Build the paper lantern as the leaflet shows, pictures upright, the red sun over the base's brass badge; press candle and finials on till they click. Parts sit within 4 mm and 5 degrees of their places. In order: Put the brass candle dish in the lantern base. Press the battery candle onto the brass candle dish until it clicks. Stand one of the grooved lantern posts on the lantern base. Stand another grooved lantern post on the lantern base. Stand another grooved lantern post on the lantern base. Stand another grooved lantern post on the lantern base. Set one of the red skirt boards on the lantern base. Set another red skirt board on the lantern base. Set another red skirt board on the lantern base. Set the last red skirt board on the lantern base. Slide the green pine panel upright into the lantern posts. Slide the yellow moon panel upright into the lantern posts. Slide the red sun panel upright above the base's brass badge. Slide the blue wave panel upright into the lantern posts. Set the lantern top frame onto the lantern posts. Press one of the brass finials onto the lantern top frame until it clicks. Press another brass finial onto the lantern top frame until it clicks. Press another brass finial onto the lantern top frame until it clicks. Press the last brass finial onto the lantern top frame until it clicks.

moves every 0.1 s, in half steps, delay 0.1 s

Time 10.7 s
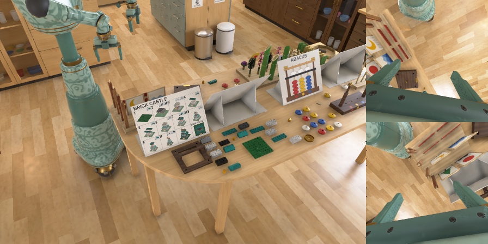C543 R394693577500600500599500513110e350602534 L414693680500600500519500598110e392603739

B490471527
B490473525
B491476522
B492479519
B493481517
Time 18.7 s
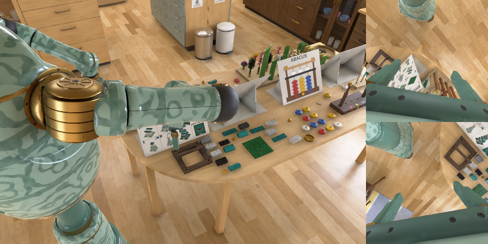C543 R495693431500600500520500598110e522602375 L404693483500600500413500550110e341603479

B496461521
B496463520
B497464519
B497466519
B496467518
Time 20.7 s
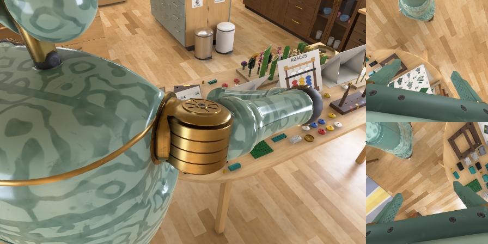C543 R528693421500600500500500600110e566602372 L428693454500600500405500531110e367603437

B499494504
hold
B500498501
hold
hold
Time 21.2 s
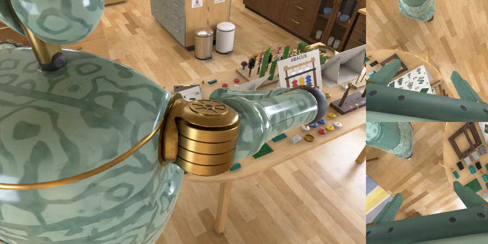C543 R529693421500600500499500600110e567602372 L428693453500600500405500530110e368603435

hold
hold
hold
hold
hold
B501498501
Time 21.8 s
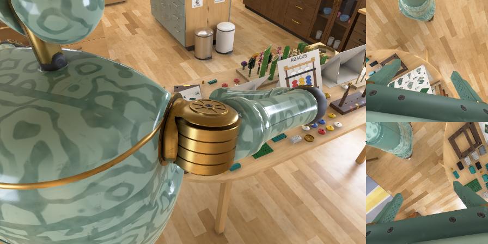C543 R529693421500600500499500600110e567602372 L429693453500600500405500530110e368603435

B503494502
B505489504
B508484506
B510479508
B512475509
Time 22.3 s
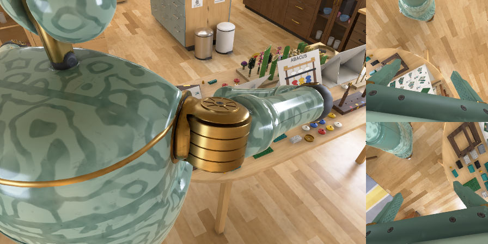C543 R535693423500600500497500600110e574602375 L434693453500600500404500529110e374603435

B515470511
B517467513
B519463514
B521458515
B522455516
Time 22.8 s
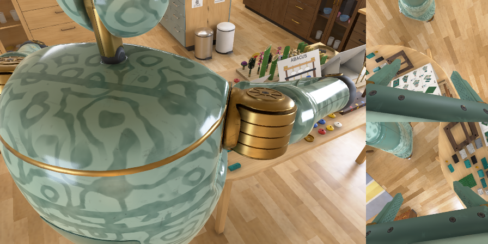C543 R551693431500600500492500600110e593602385 L449693456500600500403500524110e390603435

B524452518
B525450519
B526447520
B527446520
B529443521
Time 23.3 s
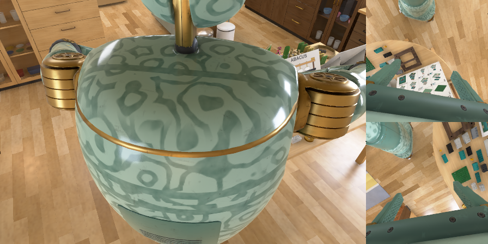C543 R575693444500600500485500599110e620602401 L471693461500600500401500517110e414603436

B530442522
B530442522
B530441522
B529441521
B530441522
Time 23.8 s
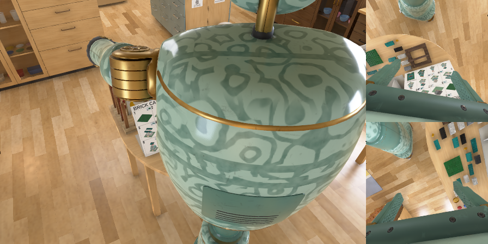C543 R601693461500600500477500597110e650602421 L497693470500600500400500509110e441603439

B529443522
B528443521
B527445520
B527448519
B526449519
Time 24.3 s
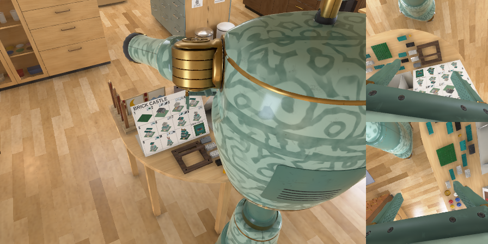C543 R625693478500600500469500595110e676602443 L520693479500600500400500501110e467603445

B524452518
B523455517
B521458516
B518463514
B517466512
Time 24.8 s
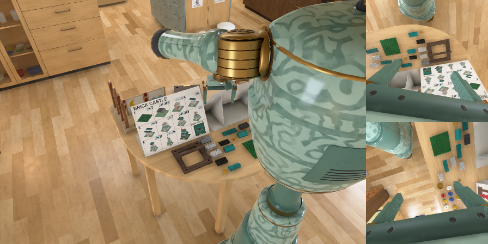C543 R642693494500600500464500593110e695602461 L537693488500600500400500495110e486603450

B515470511
B512475510
B510479508
B508483506
B506488504
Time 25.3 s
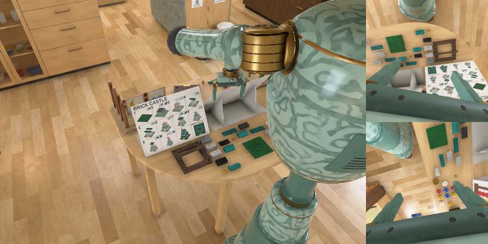C543 R651693502500600500460500592110e705602472 L546693493500600500400500492110e497603454

B503493502
hold
hold
hold
hold
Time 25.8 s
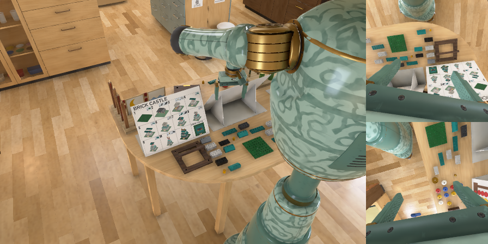C543 R652693503500600500460500592110e707602473 L547693493500600500400500491110e498603454

hold
hold
R500502500 L500502500
R499508498e501514497 L499508498e499514498
R499516498e503524497 L499516498e499524496
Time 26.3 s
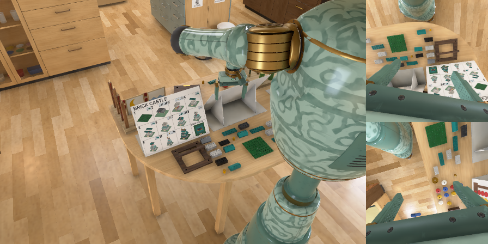C543 R652694503500600500460500592110e707603473 L548694494500600500400500491110e498604454

R499524498e503532497 L499524498e496532495
R500530500e503538497 L500530500e499538496
R502538499e503546497 L500538500e499546496
R502542499e503550497 L500542500e499550496
R499548498e501554496 L499550498e501554496
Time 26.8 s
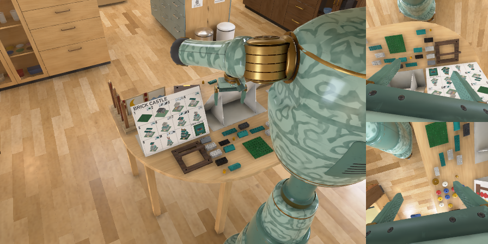C543 R652703503500600500460500592110e707614472 L547703494500600500400500491110e498615453

R499552498e499554496 L499552498e503552497
R500546500e499548498 L502544499e501546497
R500540500e502544499 L502540499e499544498
R500542500e501546497 L500542500e499546498
R499540498e501544497 L499540498e499546498
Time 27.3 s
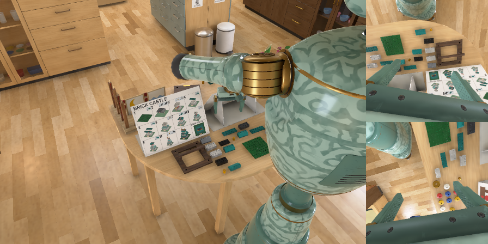C543 R652716503500600500460500592110e707628471 L547716494500600500400500491110e498628452

R499540498e501544497 L499540498e499544498
R499538498e502542499 L500538500e499542498
R502538499e502542499 L502538499e499542498
R502536499e502542499 L502538499e499542498
R500538500e502542499 L500536500e497540499
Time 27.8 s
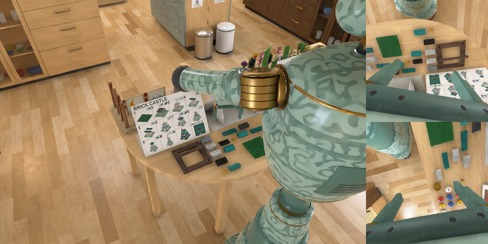C543 R652726503500600500460500592110e708639471 L548727494500600500400500491110e498640452

R500542500e500546500 L499542498e497544499
R500544500e500548500 L499544498e499548498
R499542498e502544499 L500542500e499546498
R499540498e502544499 L500540500e500544500
R500542500e502546499 L500542500e500544500
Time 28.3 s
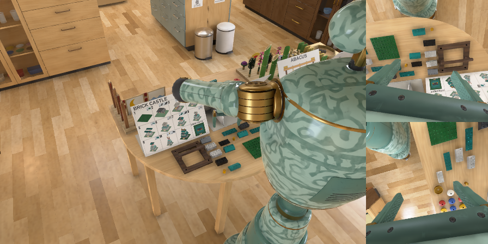C543 R652738503500600500460500592110e708651471 L547738494500600500400500491110e498652452

R500542500e502546499 L499542498e497546499
R499542498e502544499 L500542500e497546499
R501540497e502544499 L500540500e498544501
R499540498e502544499 L500540500e498544501
R500540500e503544501 L499540498e498544501
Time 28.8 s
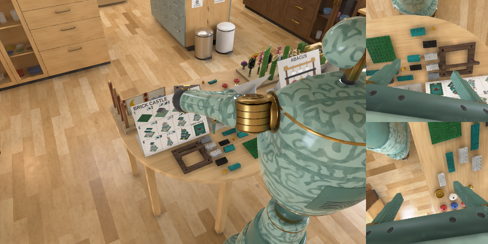C543 R652750503500600500460500592110e708664471 L547750494500600500400500491110e497664452

R500540500e503546501 L499540498e498544501
R500540500e503546501 L500540500e498544501
R499544498e501546502 L500542500e498546501
R499542498e503546501 L500540500e498546501
R500540500e503546501 L500540500e498546501
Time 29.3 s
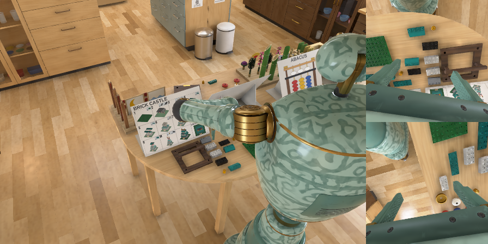C543 R652761503500600500460500592110e709676471 L547761494500600500400500491110e497677452

R500538500e503544501 L499540498e498546501
R502540499e503546501 L501542497e498546501
R502542499e503548501 L501542497e498546501
R500540500e503546501 L500540500e496546501
R499538498e503544503 L500536500e496544501
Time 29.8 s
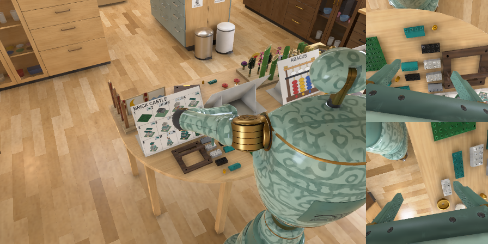C543 R652772503500600500460500592110e710689471 L547772493500600500400500491110e496689452

R499532498e505542503 L500532500e494542502
R500524500e505536503 L500524500e494536502
R500516500e504528501 L499518498e496526499
R500510500e501516497 L500508500e497514499
Re499506498
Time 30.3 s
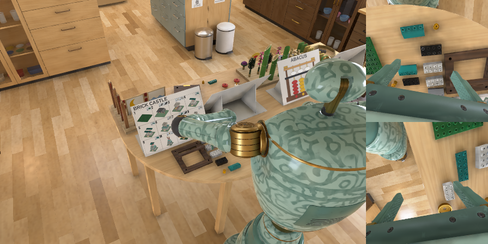C543 R652778503500600501460500592110e711697471 L547778494500600500400500491110e494697452

hold
hold
hold
hold
R524500516500496500468
R549500535500492500500
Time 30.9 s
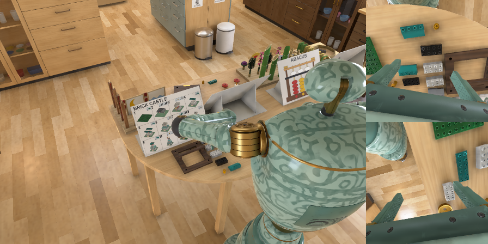C543 R654778504500600500459500591099e712697471 L547778494500600500400500491110e495697452

R569500552500488500500
R578502559500484500500
R583504564500484500500
R583508562500484500500
R571530553500482500500
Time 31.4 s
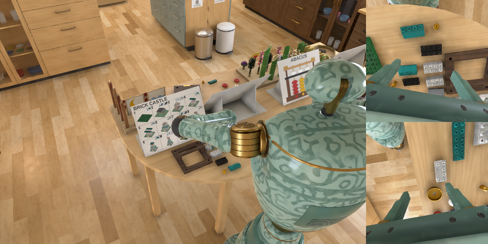C543 R674779520500600500447500585078e715695469 L547778494500600500400500491110e495697452

R557552541500480500500
R533556523501482497500
R511548507501488497500
R500528500 L499500498
R499510498
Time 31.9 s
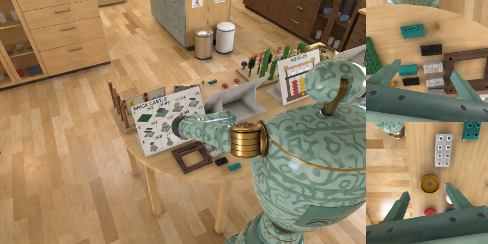C543 R682791526500600499437501577078e710701470 L547778494500600500400500491110e495697452

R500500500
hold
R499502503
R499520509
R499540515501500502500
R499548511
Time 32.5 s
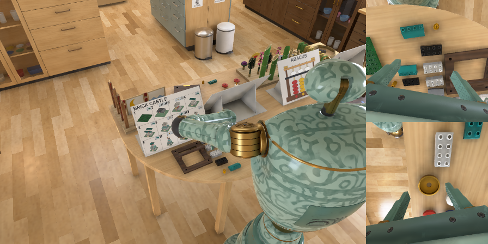C543 R682795527500600500437500577078e705704471 L547778493500600500400500491110e495697452

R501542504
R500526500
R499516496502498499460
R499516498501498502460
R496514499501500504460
